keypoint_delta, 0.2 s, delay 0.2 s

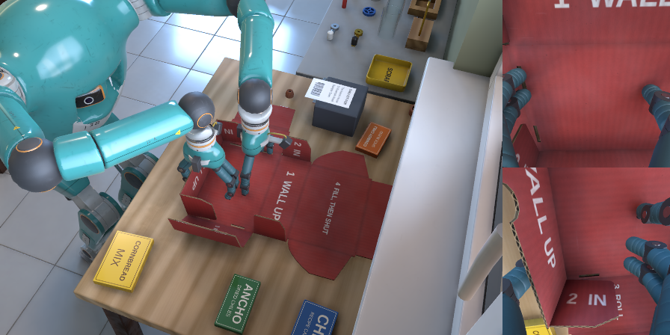R -93 950 714, 5 100 -1, 95 -5 -31, 79, tips 0 -48 147, 12 48 146, -12 48 146. L 11 983 790, 1 100 -1, -36 0 -93, 119, tips 0 68 145, 12 -68 146, -12 -67 145. Base. Camera 1000, 0 78 63, 100 0 0

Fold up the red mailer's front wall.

R512507495502494501470507510t500507496i500500500m500500500 L501518503503499515494500485t500497500i500503500m500502501 B500500500
